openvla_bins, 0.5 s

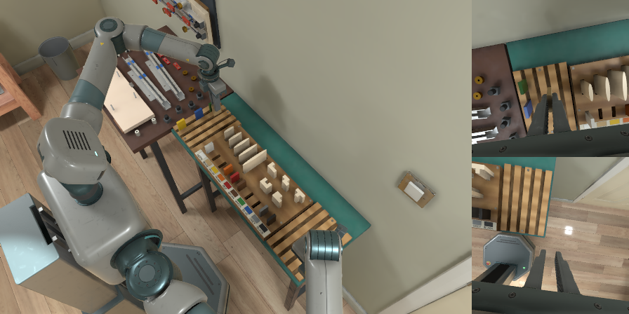R 205 333 998, 6 53 84, 59 66 -46, 21. L -79 -204 1445, 7 53 84, 56 68 -47, 9. Base. Camera 1200, -6 -53 -84

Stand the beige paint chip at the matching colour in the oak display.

128 128 128 128 128 128 41 125 194 70 129 126 124 0 128 128 128
